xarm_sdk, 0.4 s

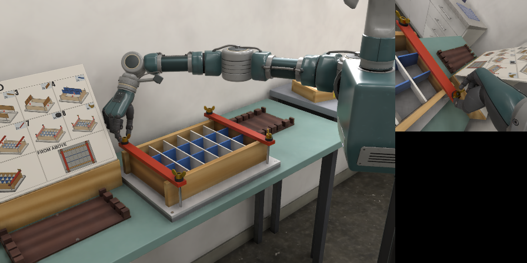R 725 -131 115, 0 0 -100, 30 95 0, 14, tips 15 26 125, 15 67 125, 6 44 74, -10 40 66, -21 39 60. Base. Camera 274 926 660, 18 -88 -43, -98 -19 -3
arm.set_servo_cartesian([724.7, -130.8, 114.6, -179.9, 0.1, 162.3])
arm.set_gripper_position(124)
arm.move_thumb(15.4, 26.4, 124.6)
arm.move_index(15.0, 67.2, 125.3)
arm.move_middle(6.1, 43.7, 74.1)
arm.move_ring(-9.9, 40.2, 65.8)
arm.move_little(-21.0, 38.6, 59.9)
base.move(0.0, 0.0, 0.0)

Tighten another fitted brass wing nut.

arm.set_servo_cartesian([724.1, -130.7, 113.2, -179.9, 0.0, 162.8])
arm.set_gripper_position(125)
arm.move_thumb(15.5, 26.6, 124.8)
arm.move_index(14.2, 67.2, 125.4)
arm.move_middle(5.7, 44.0, 74.4)
arm.move_ring(-10.0, 39.9, 66.2)
arm.move_little(-20.7, 38.7, 60.1)
base.move(0.0, -0.2, 0.0)
